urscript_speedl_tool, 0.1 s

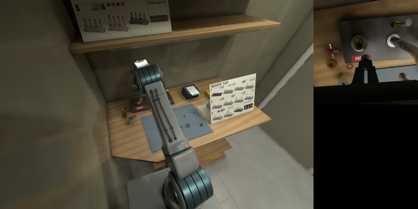R -126 632 706, 0 100 0, 96 0 29, 7. Base. Head -17 46. Camera 772, 0 72 70, 100 0 0

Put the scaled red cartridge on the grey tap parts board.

speedl(in_tool([-0.208, 0.140, 0.001, 0.00, 0.00, 0.00]), a=5)
rq_move(255)
set_base([0.000, 0.000, 0.00])
set_head([0.00, 0.00])
